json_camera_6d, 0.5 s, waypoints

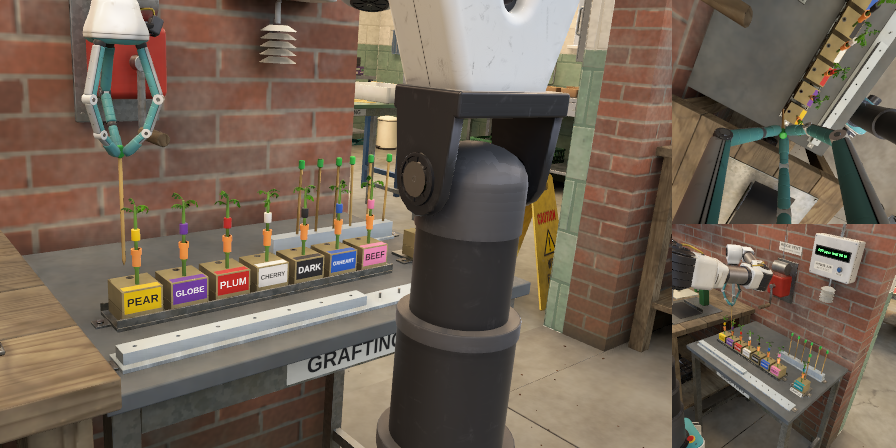R -305 -107 916, -5 96 27, 60 24 -76, 7, tips 0 -11 198, 8 4 198, -9 5 198. Camera 401, 5 -96 -27
{"arm": {"position": [-0.305, -0.107, 0.916], "rotation": [0.800, -0.118, 0.588, 0.597, 0.244, -0.764], "gripper": 0.007, "thumb": [0.000, -0.011, 0.198], "index": [0.008, 0.004, 0.198], "middle": [-0.009, 0.005, 0.198]}}

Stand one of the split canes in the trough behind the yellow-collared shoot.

{"arm": {"position": [-0.293, -0.085, 0.903], "rotation": [0.800, -0.118, 0.588, 0.597, 0.242, -0.765], "gripper": 0.000, "thumb": [0.000, -0.004, 0.196], "index": [-0.002, -0.001, 0.194], "middle": [0.002, -0.002, 0.193]}}
